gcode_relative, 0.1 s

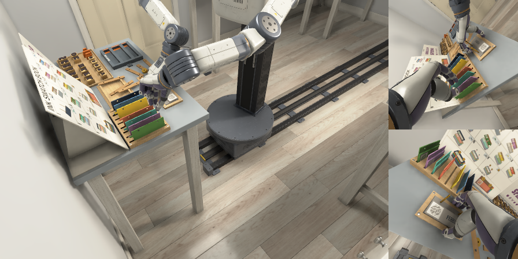R 583 14 825, -3 1 -100, 98 -20 -3, 74, tips 15 2 124, 21 91 125, 4 91 125, -13 92 122, -28 92 108. L 731 170 937, 28 -16 -95, 23 97 -10, 13, tips 15 -33 125, 23 -61 126, 7 -61 126, -10 -40 66, -21 -39 60. Base. Camera 1072 717 1467, -46 -51 -72, -69 72 -6

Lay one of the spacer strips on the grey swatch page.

T1 G91 G1 X-0.1 Y0.0 Z11.2 A0.0 B0.0 C0.0 S74.9
